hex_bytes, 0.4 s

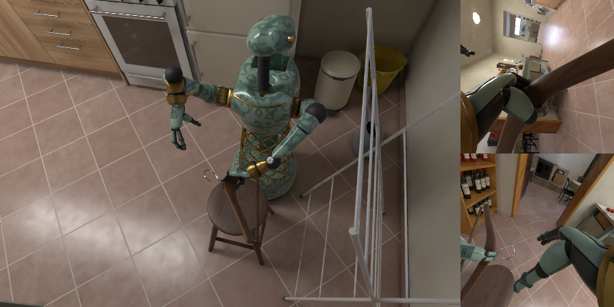R -202 812 559, 37 91 -15, -49 6 -87, 81, tips 13 -10 103, 18 89 104, 3 90 105. L -89 1020 457, -39 81 -44, 91 28 -29, 12, tips 13 -26 102, 19 -52 102, 4 -49 101. Camera 1798, -7 86 51, 100 9 0

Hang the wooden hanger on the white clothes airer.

8008008008008008000008008008008008008008008008004807C653489158E558FFF80080080080080080080080E7F2
